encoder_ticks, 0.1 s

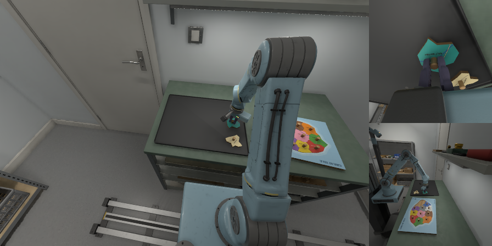R joints -6 36 -9 113 0 37 13, 531 -8 27, 0 -1 -100, -53 -85 1, 13. Torso joints 537. Base. Camera 14 194 637, 61 8 -79, 13 -99 0
1981,2459,1946,3328,2044,2472,2198,13,537,0,0,2048

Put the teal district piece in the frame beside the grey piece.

1979,2447,1943,3327,2038,2487,2196,0,537,0,0,2048
